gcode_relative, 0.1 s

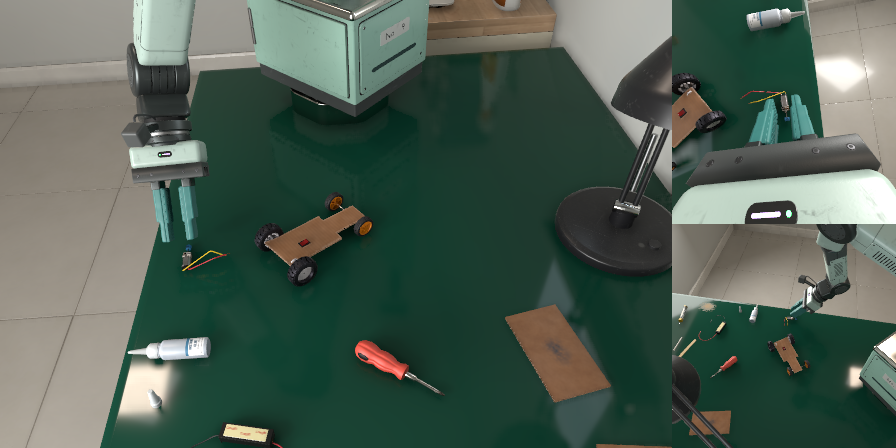R 456 111 809, 42 47 -78, 75 -67 0, 22. Camera 692 661 1347, -50 -51 -70, -67 74 -5

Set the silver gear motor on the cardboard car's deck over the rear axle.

G91 G1 X1.5 Y1.6 Z-6.9
